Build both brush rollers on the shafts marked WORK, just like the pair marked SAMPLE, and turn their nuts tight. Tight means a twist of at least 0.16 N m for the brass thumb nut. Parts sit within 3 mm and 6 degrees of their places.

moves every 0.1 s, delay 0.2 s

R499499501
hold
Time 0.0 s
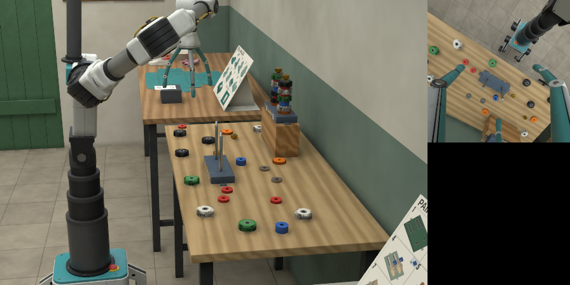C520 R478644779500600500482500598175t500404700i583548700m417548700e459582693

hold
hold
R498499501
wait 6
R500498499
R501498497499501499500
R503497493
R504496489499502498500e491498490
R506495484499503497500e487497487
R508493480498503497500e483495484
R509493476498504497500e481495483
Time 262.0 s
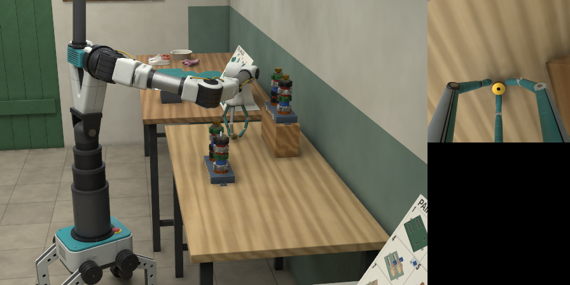C520 R523728888500600500571500430030t500479699i519511700m481511700e494655804

Ri496498499m504497499
Rt500507498i492495497m509495497
Rt500510497i488493495m513492495
Rt500510497i487493495m514492495
R499495500t500510497
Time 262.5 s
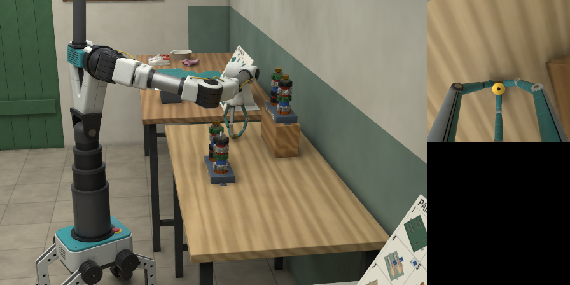C520 R523728888500600500571500430024t500483699i516509699m483510700e494655804

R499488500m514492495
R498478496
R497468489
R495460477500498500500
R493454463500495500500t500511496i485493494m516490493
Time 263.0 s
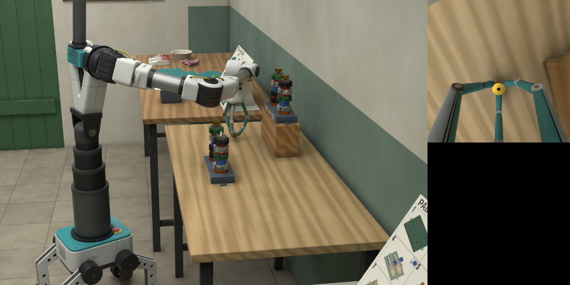C520 R523723887500600500571500430023t500483699i515508699m483510700e494653803

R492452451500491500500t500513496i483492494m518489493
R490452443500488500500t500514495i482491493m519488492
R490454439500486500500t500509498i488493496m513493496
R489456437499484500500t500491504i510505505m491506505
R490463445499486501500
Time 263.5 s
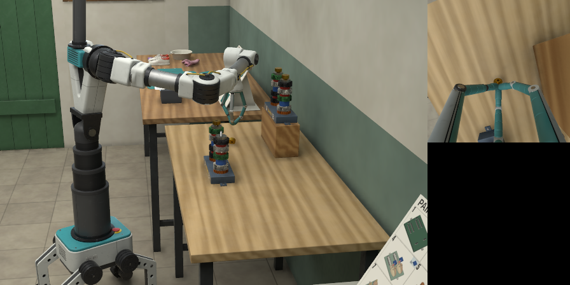C520 R521705869501600501579500438000t500493696i504502695m495502695e490645786

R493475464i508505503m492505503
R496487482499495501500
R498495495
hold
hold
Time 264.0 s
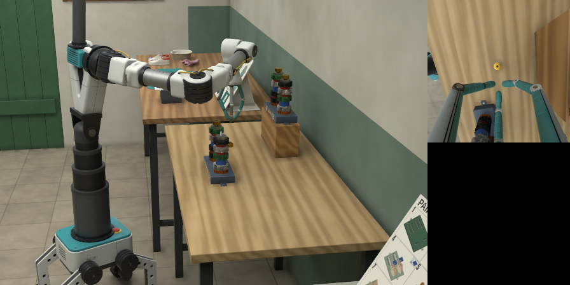C520 R519696855500600500586500449018t500484700i513508699m486508699e485641774

R498503502500502500500t500499500i501501500
R498509505500505500500t500493500i506503500m494503500
R497519510500513500500t500488500i511506500m490506500
R497528514500522500500t500485500i514508500m486508500
R497536517500530499500
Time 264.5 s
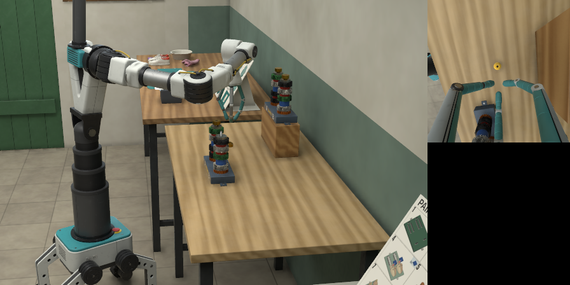C520 R518698856500600500583500445032t500477700i519511700m481511699e485642775

R497540518500534499500m495503500
R496539517500530499500
R496535514500523500500
R497526509500514500500
R498518505
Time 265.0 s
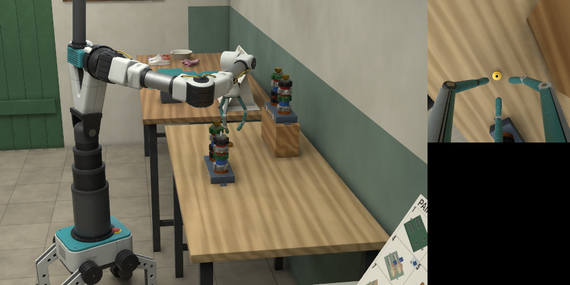C520 R518715863500600500554500416054t500467700i529517700m471516700e487648779

R498510503
hold
hold
hold
hold
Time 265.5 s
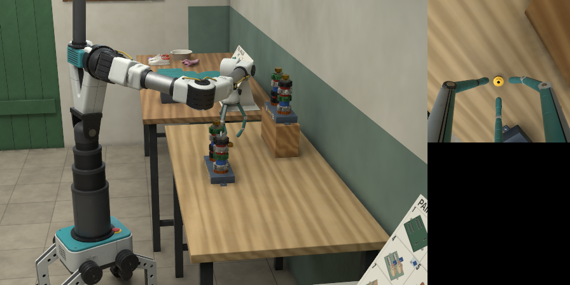C520 R517718864500600500551500414054t500467700i529517700m471516700e487650780

R499505501t500503500i497499500m503499500
R500511502t500505500i495498500m505498500
R500519503t500505500i496497500m504497500
R500523503t500501500i499499500m501499500
R499521502t500506498i493496498m507496498
R498516501t500502500i498499500m502499500
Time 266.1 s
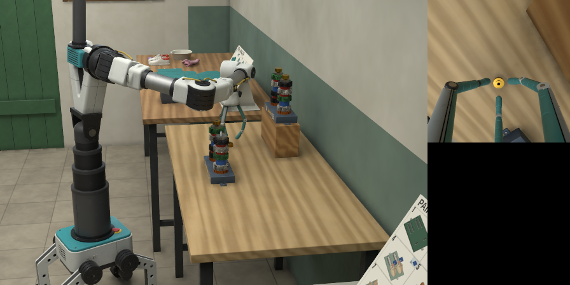C520 R518723864500600500551500414044t500472700i525514700m475514699e487651781

Rt500504499i495497499m505497499
Rt500498501i502501501m498501501
hold
R499500500
hold
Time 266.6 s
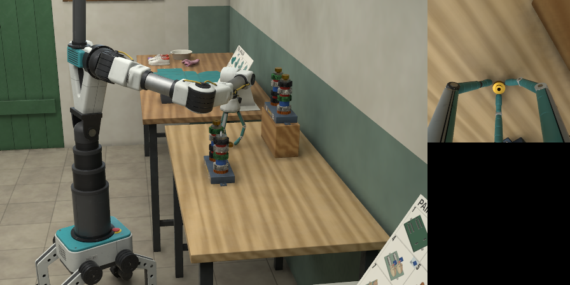C520 R518728864500600500551500414037t500475699i522512699m479512699e487653781

hold
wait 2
Rt500506500i495497500m505497500
Rt500510500i491495500m509495500
Rt500504499i494497499m506497499
Rt500507497i489494496m511494496
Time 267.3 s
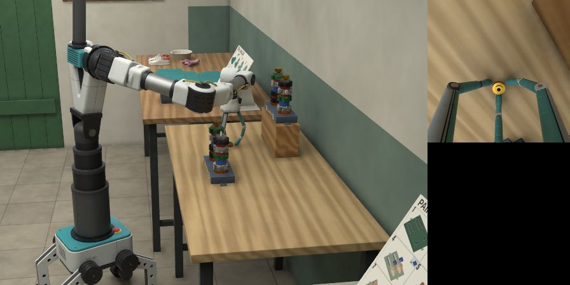C520 R518728864500600500551500414029t500480700i518511700m482510700e487653781

Rt500510496i485492494m515491494
Ri486492495m514492495
R498495501i487493495
R498488501
R499478499
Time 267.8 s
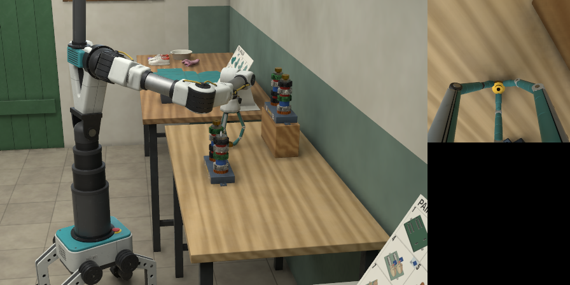C520 R518728864500600500551500414024t500482698i516509698m484509699e487653781

R501467495500502500500
R504464485500506500500
R508470471500513500500t500511497i486493495m516491494
R513481455500520500500i485492494m517491493
R518489442500527500500
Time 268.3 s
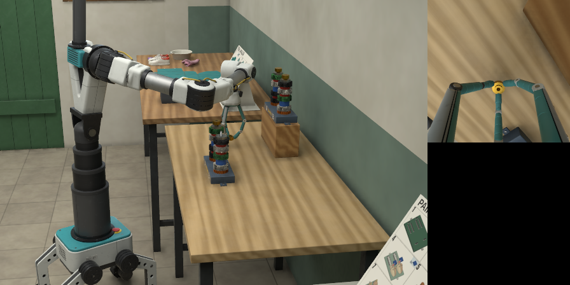C520 R519717859500600500544500410023t500482698i515509698m484509699e486649778

R521494434500532500500
R523496430500535500500
R523497428500536500500
R523497428500537500500
R522497428499536500500
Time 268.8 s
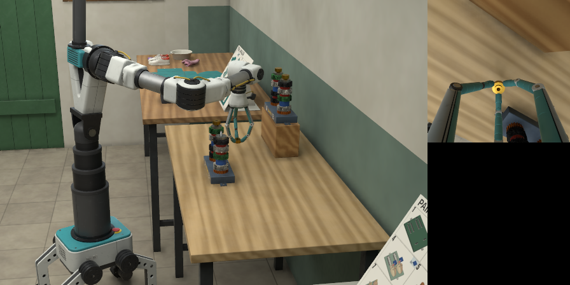C520 R527716836500600500507500400023t500482698i516508698m484509699e477644762

R522497430499533499500
R518497435499527499500
R510497440499518499500
R499497448
R486498456
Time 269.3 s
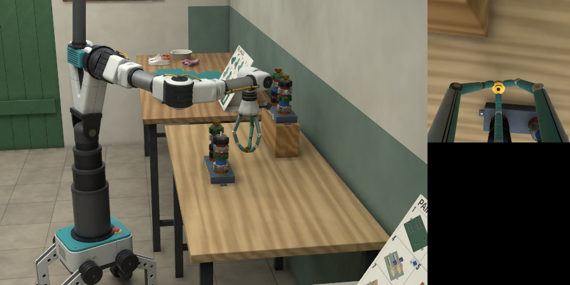C520 R535715809500600500466500406023t500482698i516508698m484509699e467639751

R472499465
R460499474
R455501482500500500500e466480476
R457503488e469484480
R466506492
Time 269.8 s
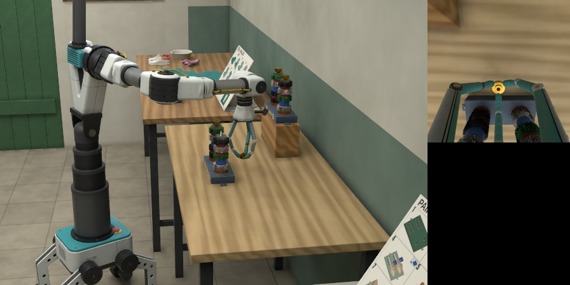C520 R526716795501600499463500407023t500482698i516508698m484509699e455631741

R479509496
R489508498i484493495m517490494
hold
hold
hold
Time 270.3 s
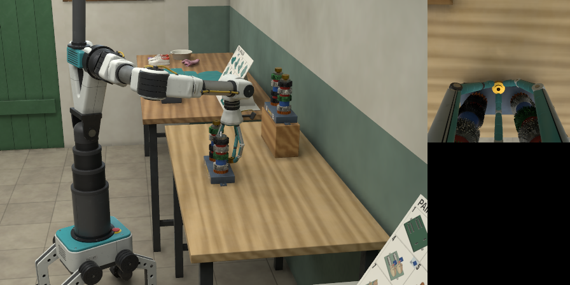C520 R517719793500600500463500407023t500482698i515509698m484509699e449628738

R498499500
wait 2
R499499501
R500501501
R500503501
R500505501
R499504501
hold
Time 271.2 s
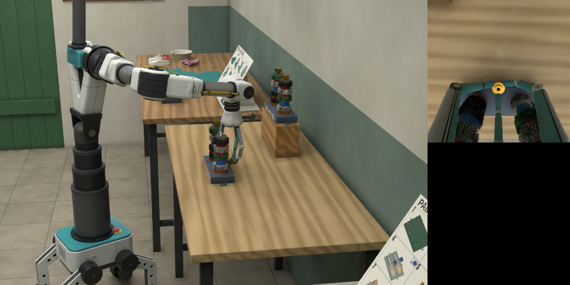C520 R518720793500600500463500407023t500482698i515509698m484509699e450629738

R499500500
hold
hold
Rt500508498i489494496m513493495
Rt500503500i496498499m505498499
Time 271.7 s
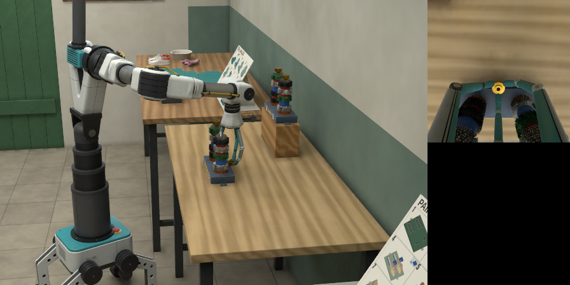C520 R518721793500600500463500407023t500482698i515509698m483509699e450629738

R499498501t500499500i501500500m499500500
Rt500499500i501501500m499501500
R499496501t500498500i501501500m499501500
R498495501t500498500i502501500m498501500
R498492500t500494500i506503500m495503500
R498490500t500488500i510506500m490506500
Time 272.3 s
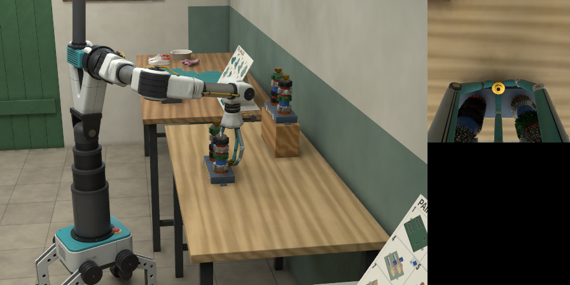C520 R518721793500600500463500407028t500479699i517510699m481510699e450629738

R499487500i510506500m491506500
R499486500t500494501
R499487500t500498501
R499488500
hold
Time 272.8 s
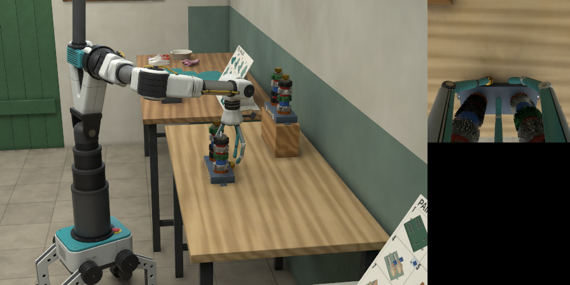C520 R518717793500600500463500407054t500467699i529517699m471517699e449628738

Ri500500501
R498497501
hold
hold
hold
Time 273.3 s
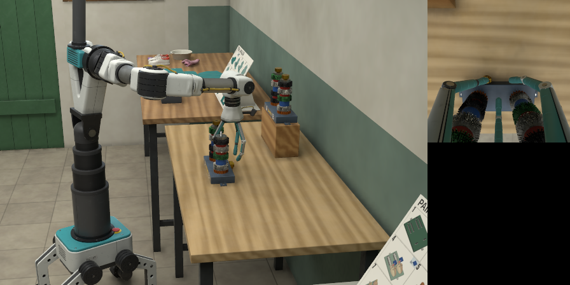C520 R518715793500600500463500407055t500466700i530517700m471517699e449628738

R500498503501498501500t500503500i497498500m502499501
R501499505501495502500t500505500i495497500m504498501
R503499507502490503500t500505500i495497500m504498500
R503500509502486504500t500505500i495497500m505497500
R503501510503483506500t500505500i495497500m505497500
R502501510503482507500t500505500i495497500m505497500
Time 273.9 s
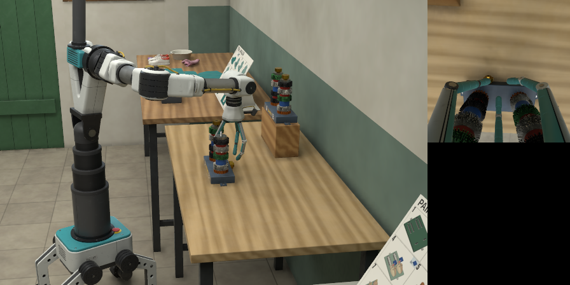C520 R519715795497600501473501404041t500473700i523513700m476514700e451629739

R501502510502481507500t500505500i495497500m505497500
R500502510502481507500t500505500i495497500m505497500
R499503510501481507500t500505500i495497500m505497500
R498503510501481507500t500505500i495497500m505497500
R498504509501481507500t500505500i495497500m505497500
